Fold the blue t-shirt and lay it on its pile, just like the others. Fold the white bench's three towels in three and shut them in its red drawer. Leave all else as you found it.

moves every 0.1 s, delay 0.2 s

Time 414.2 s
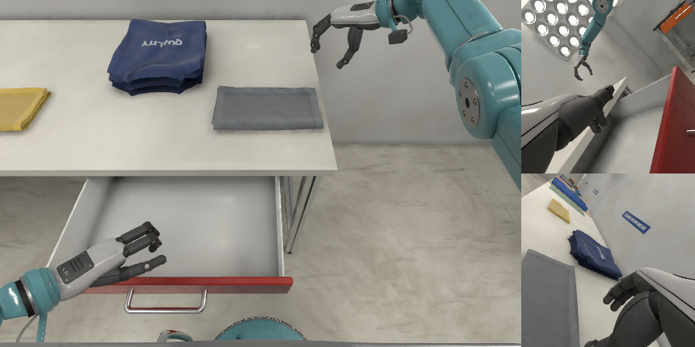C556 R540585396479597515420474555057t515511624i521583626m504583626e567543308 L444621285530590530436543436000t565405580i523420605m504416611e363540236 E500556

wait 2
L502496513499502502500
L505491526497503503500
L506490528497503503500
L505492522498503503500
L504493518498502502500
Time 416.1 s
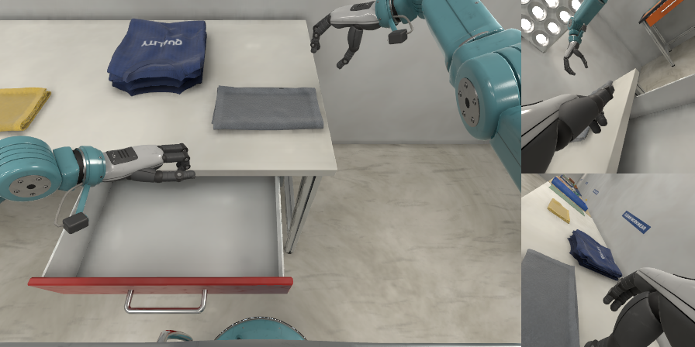C556 R540585396479597515420474555057t515511624i521583626m504583626e567543308 L452609324520597515424526440000t565405580i523420605m504416611e370556257 E500556

L510484536500500501500
L510484535
L510485533
L509486531
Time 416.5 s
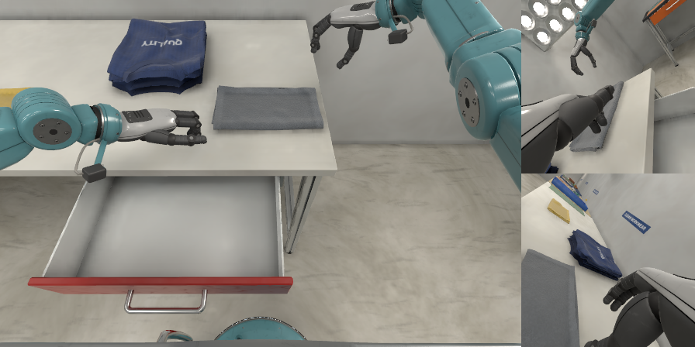C556 R540585396479597515420474555057t515511624i521583626m504583626e567543308 L457602339520597515423525441000t565405580i523420605m504416611e376559269 E500556

L509488531
L508489530
L507490528
L507491526
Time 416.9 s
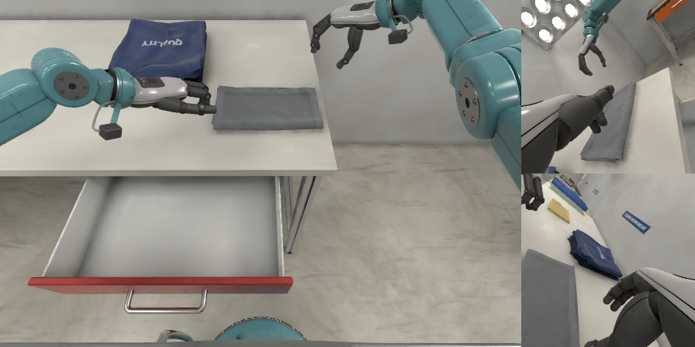C556 R540585396479597515420474555057t515511624i521583626m504583626e567543308 L461596353520597515423524441000t565405580i523420605m504416611e384560280 E500556

L506492525
L506492524
L505493522
L505494520
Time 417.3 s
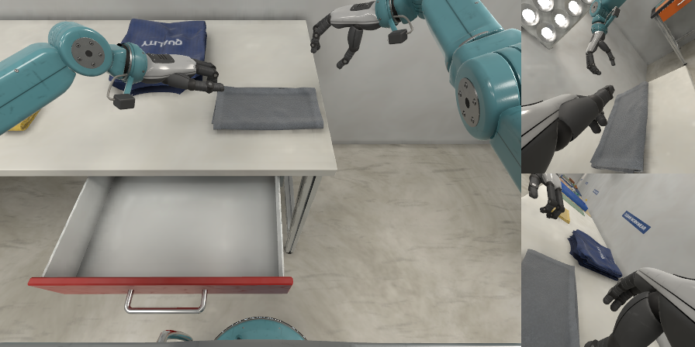C556 R540585396479597515420474555057t515511624i521583626m504583626e567543308 L464592366520597515423524441000t565405580i523420605m504416611e394559290 E500556

L504495519
L504495518
L504495516
L503496515
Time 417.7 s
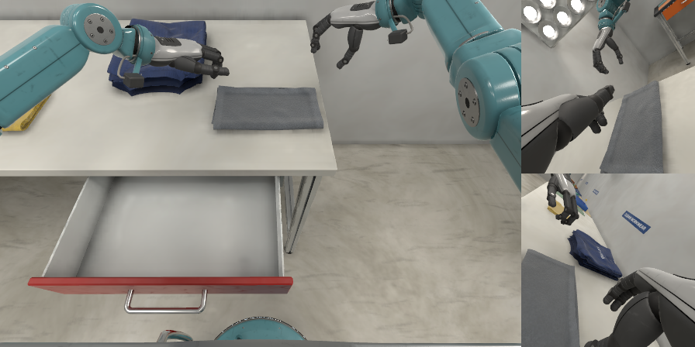C556 R540585396479597515420474555057t515511624i521583626m504583626e567543308 L466589373519597515423524441000t565405580i523420605m504416611e399558294 E500556

L503496514
L503497513
L503497512
L502497511
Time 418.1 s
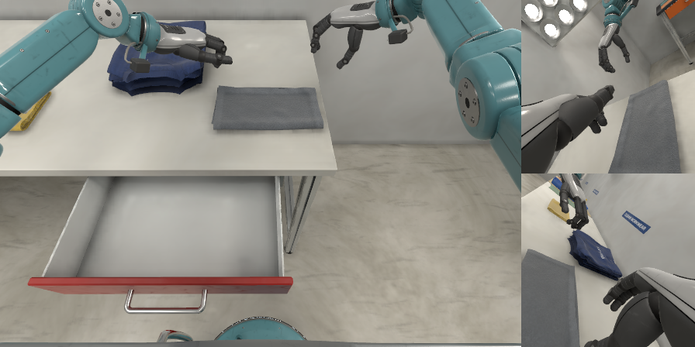C556 R540585396479597515420474555057t515511624i521583626m504583626e567543308 L468587380520597515423525441000t565405580i523420605m504416611e406556299 E500556

L502497511
L502498509
hold
hold
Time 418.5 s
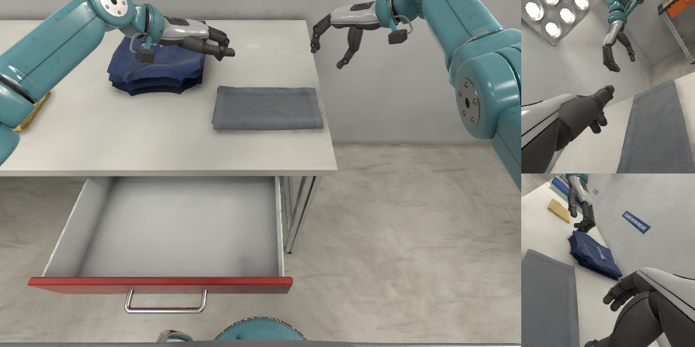C556 R540585396479597515420474555057t515511624i521583626m504583626e567543308 L469586385520597515423525441000t565405580i523420605m504416611e410555301 E500556

hold
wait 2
Lt505507505i500498506m500500501
Lt512532521i499491515m500496505
Lt499563538i498481519m500489510
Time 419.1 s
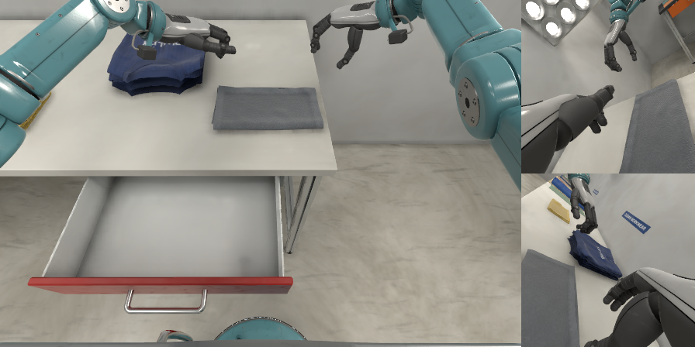C556 R540585396479597515420474555057t515511624i521583626m504583626e567543308 L469586386519597515423525441000t565405580i523420605m504416611e411554301 E500556

Lt464586540i498480513m500482512
Lt442579524i499489505m500483508
Li500495500m500490504
Lt474524497m500496501
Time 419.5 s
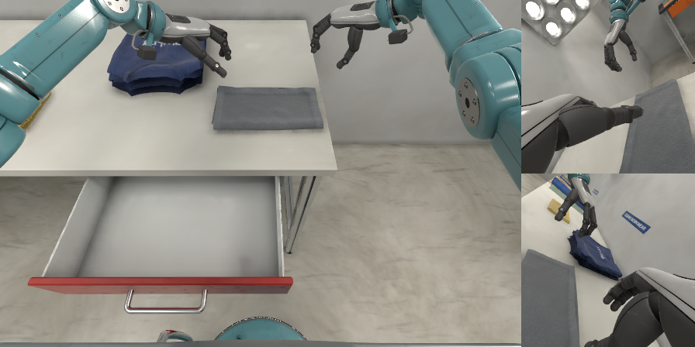C556 R540585396479597515420474555057t515511624i521583626m504583626e567543308 L469586386519597515423525441044t567461616i521399625m504404621e411554301 E500556

Lt490509497
hold
L500501500
R499505500e502510501 L500505500499500500500e501508501
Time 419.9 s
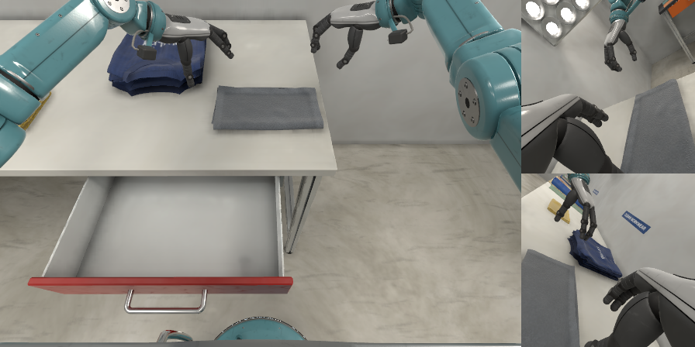C556 R540585396479597515420474555057t515511624i521583626m504583626e567543308 L469586386519597515423525441096t517511623i521395624m504394625e411554301 E500556

R499514501e506530501 L500514501e503523502
R501524501499500500500e507543502 L500523501e504536503
R501529502e506546502 L501529501e504541502
R500524501e505542502 L500524501e502536503
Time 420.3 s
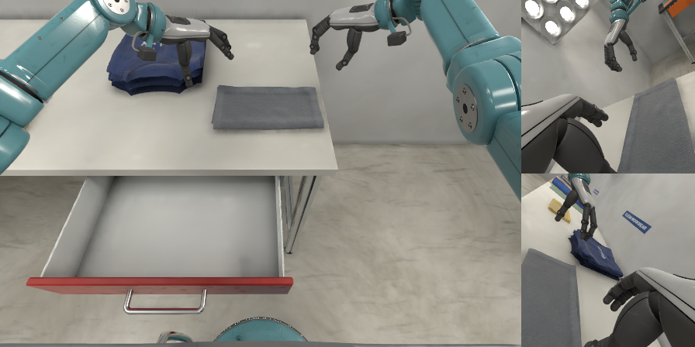C556 R539586396479597515420474555057t515511624i521583626m504583626e568546308 L469587385519597515423524440096t516512623i521394624m504394625e412556301 E500556

R500520500e505540502 L500520500e500532503
R501519500e505538502 L500519500e500531503
R500520500e504537502 L500520500e500532503
R500516499e504536503 L500515499e500531504
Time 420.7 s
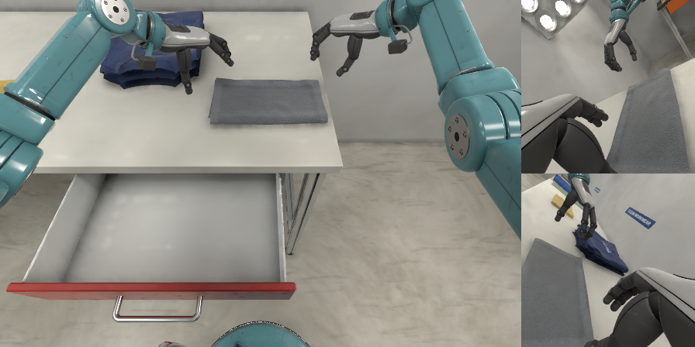C556 R540587392479597514420475555057t515511624i521583626m504583626e571556304 L469588381519597514423524440096t516512623i521394624m504394625e413563298 E500556

Re503530503 L500508499e500526505
R500501499501500500500 L500501499e502514503
hold
R500498499
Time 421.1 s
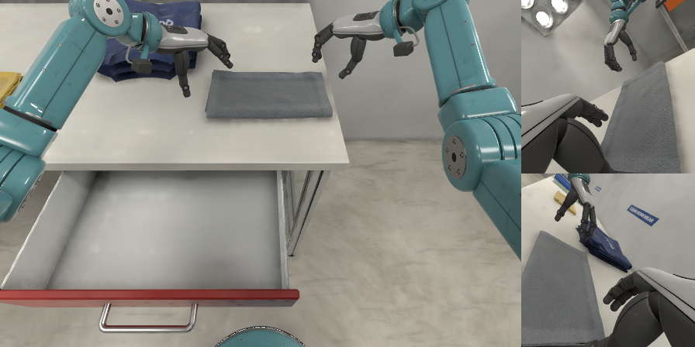C556 R540585387479597514420475555057t515511624i521583626m504583626e572562301 L469586377519597514423524440096t516512623i521395624m504394625e413567295 E500556

hold
hold
hold
hold
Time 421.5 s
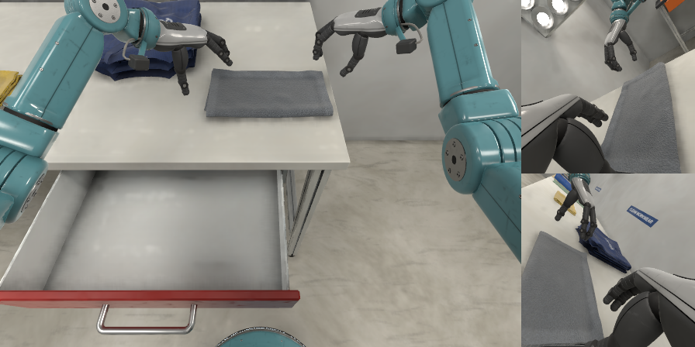C556 R540584387479597515420474555057t515511624i521583626m504583626e573562301 L469585376519597514423524440096t516512623i521395624m504394625e413567295 E500556

hold
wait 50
R500501500 L500501502500500501500t500499500i500501500m500501500
R499502501499500499500 L500501505t500497501i500502501m500503500
L501501506
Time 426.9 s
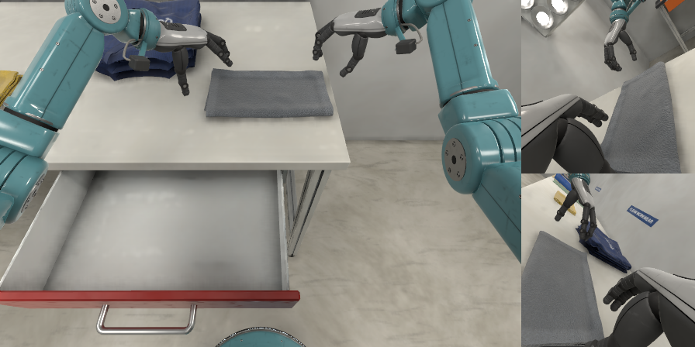C556 R540584387479597515420474555057t515511624i521583626m504583626e573562301 L469585376519597514423524440096t516512623i521395624m504394625e413567295 E500556

R499501501499500499500 L500501507499501501500t499496501i500503501m500504500
R499503501499500498500 L500502509499501502500
R498504502499499498500 L500502511499501502500t500495501i500504500m500503500
R498504502498499498500 L500504512499501502500t500496501i500501500m500501500
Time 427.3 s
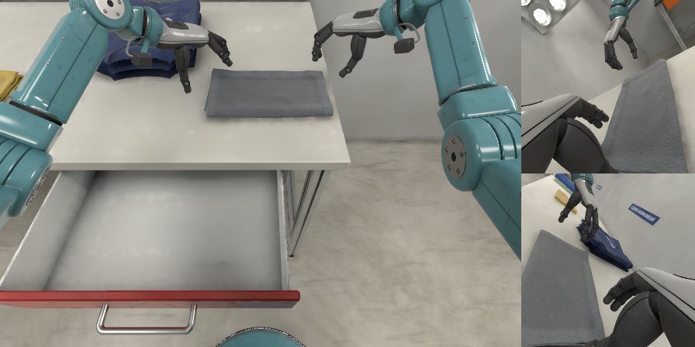C556 R540585387480597513420476555057t515511624i521583626m504583626e572561301 L469586379518598513422522441096t515509624i521398625m504398625e415566297 E500556

R498505502498500498500 L501504512499501502500t500492502i500503501m500502501
R499507502498500497500 L501505512499501503500t500495500i500504500m500505500
R499508502498500497500 L500507512498501503500t500496500i500508500m500508500
R498508502498500497500 L500508511498502503500i500505500m499500500
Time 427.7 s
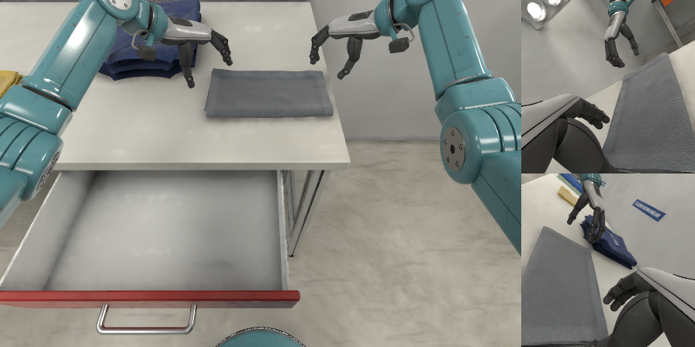C556 R539587388484598510419481555057t515511624i521583626m504583626e570558303 L469588385514598511421518442085t515501625i521402626m504401626e422560301 E500556

R498509502498500497500 L500509510498502503500t500497500i500501500m500501500
R498509502498500496500 L500509508498501503500t500500499i500500499m500503500
R499510501498500497500 L500509505498501503500t500495500i500506500m500510500
R499509500498499498500 L500509503499501503500t500491500i500510500m500512500
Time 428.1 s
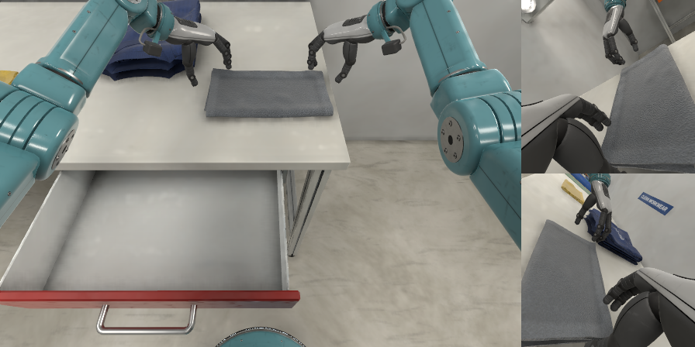C556 R538591389488599508418486556057t515511624i521583626m504583626e568555304 L469591388511599508419514443079t515499625i521407626m504404625e428555304 E500556

R500509500499499498500 L501508501499501502500t500496500i500502500m500501500
R500508500 L500507501t500500499i500499500m500501500
R500508500 L500507500t500497500i500503500m500503500
R500507500 L500507500t500498500i500502500m500502500
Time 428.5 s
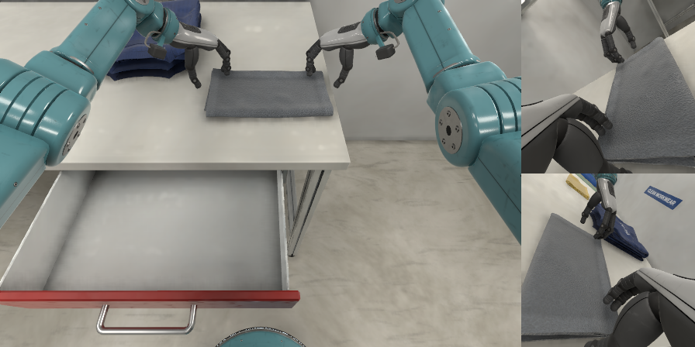C556 R538595389491599506417490555057t515511624i521583626m504583626e566552305 L469595389508600505417510444065t515493625i521413626m504412625e434550305 E500556

R500506500 L500507500t500491500i500507500m500504500
R500505500 L500505500t500498500i500502500
R500504500 L500504500t500496500i500502500
R500503500 L500503500t500502500
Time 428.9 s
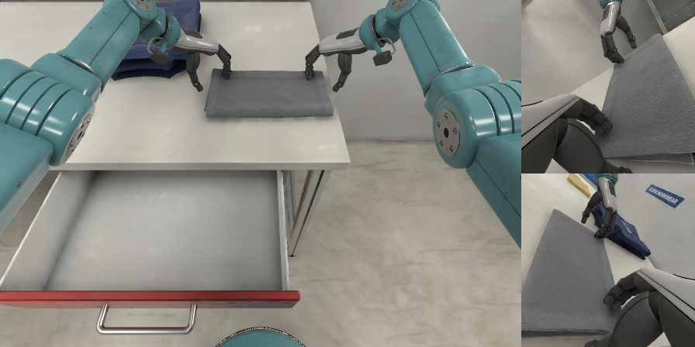C556 R538597389491599506417490555057t515511624i521583626m504583626e565552305 L469598389508600505418510444058t515489624i521417626m504415626e436550305 E500556

R500502500 L500502500
R500503500 L500503500
R500503500 L500503500
R500504500 L500503500
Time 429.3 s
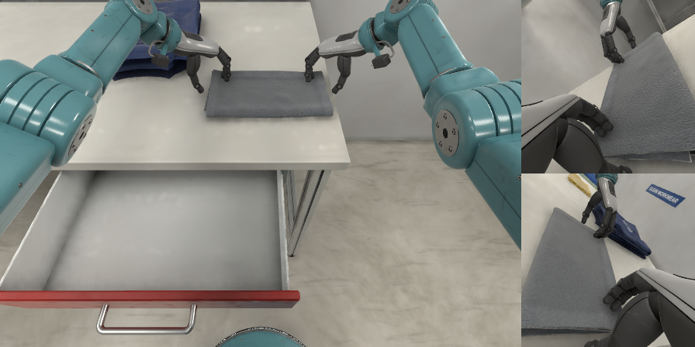C556 R538599389491599506417490555057t515511624i521583626m504583626e565553305 L468599389508600505418510444057t515489624i521417626m504417626e436550305 E500556

R500504500m501501500 L500504500
R500505500 L500505500i500499500
R500504500499500500500m501501499 L500505500
R500504500
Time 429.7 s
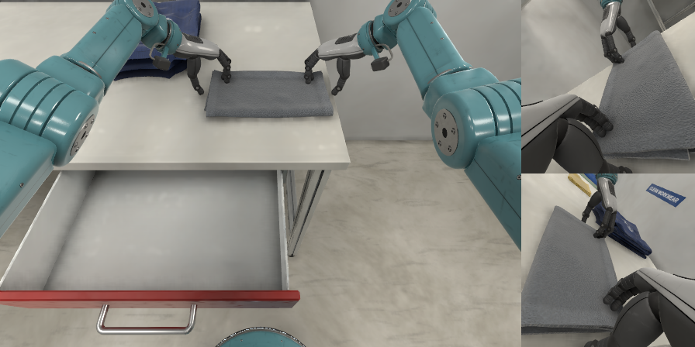C556 R538600389491599506417490555057t515511624i521583626m504583626e565552305 L469600389508600506418510444058t515490624i521417626m504417625e437550306 E500556

R499504500 L500504500
Ri500501500 Li500499499
R500504500m500500501
hold
